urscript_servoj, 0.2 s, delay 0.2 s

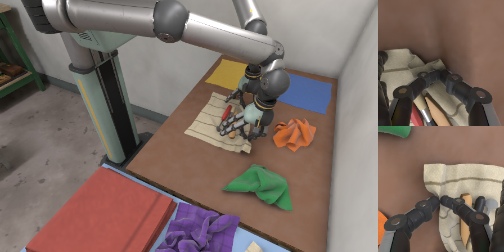R joints 93 -9 -143 33 -66 51 -53, 656 -88 851, -16 -2 -99, -97 -19 16, 0, tips 0 -11 145, 23 87 141, 0 6 147, -23 87 141. L joints 97 14 -123 77 -61 12 -40, 598 111 820, 1 1 -100, 97 -25 1, 0, tips 0 6 146, 23 -78 145, 0 -6 147, -23 -87 141. Torso joints 718. Base. Camera 726 -655 1429, -34 63 -70, 89 45 -2
servoj([1.6250, -0.1640, -2.4905, 0.5749, -1.1541, 0.8864, -0.9287]) # right
rq_move(255) # right
set_thumb([0.000, -0.011, 0.145]) # right
set_index([0.023, 0.087, 0.141]) # right
set_middle([0.000, 0.006, 0.147]) # right
set_ring([-0.023, 0.087, 0.141]) # right
servoj([1.6905, 0.2474, -2.1452, 1.3421, -1.0602, 0.2156, -0.7060]) # left
rq_move(255) # left
set_thumb([0.000, 0.006, 0.146]) # left
set_index([0.023, -0.078, 0.145]) # left
set_middle([0.000, -0.006, 0.147]) # left
set_ring([-0.023, -0.087, 0.141]) # left
set_torso([0.718])
set_base([0.000, 0.000, 0.0000])

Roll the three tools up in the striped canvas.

servoj([1.6338, -0.1550, -2.4623, 0.5903, -1.1741, 0.8668, -0.9161]) # right
rq_move(254) # right
set_thumb([0.000, 0.006, 0.137]) # right
set_middle([0.000, -0.019, 0.133]) # right
servoj([1.7035, 0.2497, -2.1386, 1.3325, -1.0749, 0.2317, -0.7018]) # left
set_thumb([0.000, -0.012, 0.136]) # left
set_index([0.023, -0.077, 0.145]) # left
set_middle([0.000, 0.019, 0.132]) # left
set_base([0.000, 0.000, -0.0001])
